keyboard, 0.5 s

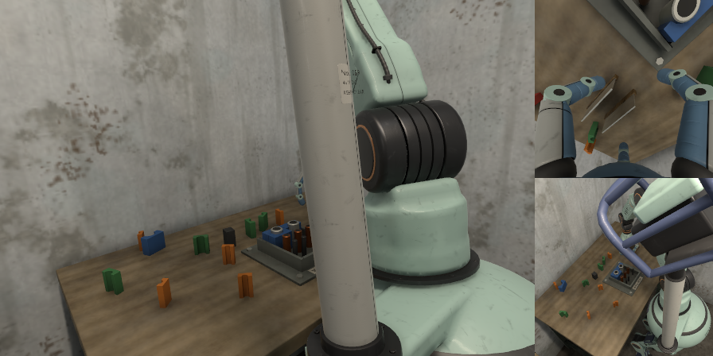R 140 292 921, 4 100 -6, -77 7 64, 122, tips 0 -38 146, 51 29 147, -96 55 128. Base. Camera 397, -1 24 97, 100 6 0

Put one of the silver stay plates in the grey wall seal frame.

> d54 f10 w52 i3 e9 j2 x1
